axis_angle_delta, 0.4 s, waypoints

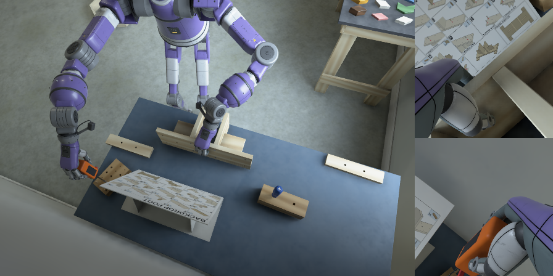R 768 -205 270, 6 4 -100, 100 -8 5, 35, tips 18 24 124, 22 74 126, 2 74 126, -12 60 120. L 567 197 86, 0 0 -100, -92 38 0, 12, tips 16 -34 124, 21 -63 125, 4 -60 125, -13 -58 121. Base. Camera 1008 358 1194, -40 -12 -91, -13 99 -8

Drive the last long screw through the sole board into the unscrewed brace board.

right position: 0.0 0.0 0.1; gripper: 2.0; thumb: 0.4 4.9 -2.6; index: -0.2 -3.7 -1.5; middle: 0.2 -2.2 -0.8; ring: 0.1 0.6 0.2
left position: 0.0 -0.1 0.6; rotation: -0.24 0.42 0.87 0.1; gripper: 0.0; thumb: 0.6 -4.9 -3.2; index: -0.2 3.1 -1.5; middle: 0.0 1.8 -0.9; ring: 0.1 0.7 -0.3
base: 0.0 0.0 0.0
